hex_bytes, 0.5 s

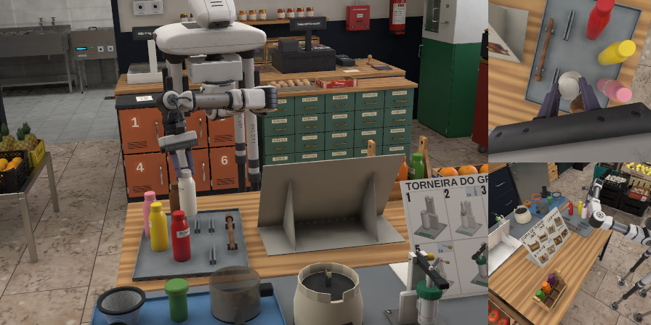R -203 569 1583, 19 94 -30, -84 0 -54, 33. Base. Camera 776, -1 33 95, 100 4 0

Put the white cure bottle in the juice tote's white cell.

9842796BF904801529FEE800800800
